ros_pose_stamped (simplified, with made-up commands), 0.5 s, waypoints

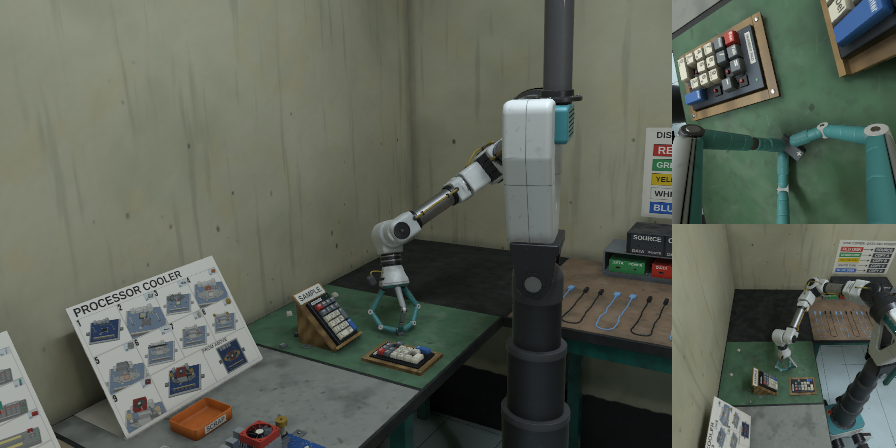R 388 -243 -10, -20 28 -94, 53 -78 -34, 10, tips 0 -5 166, 14 7 168, -12 6 167. Base. Camera -156 1266 724, 42 -88 -24, -91 -42 -6
pose: {position: {x: 0.3884, y: -0.2431, z: -0.0097}, orientation: {x: -0.941, y: -0.289, z: 0.054, w: 0.166}}
gripper: {position: 0.0100}
thumb: {thumb_x: 0.0000, thumb_y: -0.0049, thumb_z: 0.1664}
index: {index_x: 0.0138, index_y: 0.0073, index_z: 0.1676}
middle: {middle_x: -0.0124, middle_y: 0.0059, middle_z: 0.1673}
base: {forward: 0.0000, left: 0.0000, turn_left: 0.000}

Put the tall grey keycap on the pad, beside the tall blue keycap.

pose: {position: {x: 0.3776, y: -0.2316, z: 0.0303}, orientation: {x: -0.926, y: -0.338, z: 0.057, w: 0.160}}
gripper: {position: 0.0062}
thumb: {thumb_x: 0.0000, thumb_y: -0.0043, thumb_z: 0.1664}
index: {index_x: 0.0115, index_y: 0.0067, index_z: 0.1667}
middle: {middle_x: -0.0097, middle_y: 0.0056, middle_z: 0.1664}
base: {forward: 0.0004, left: -0.0006, turn_left: 0.001}
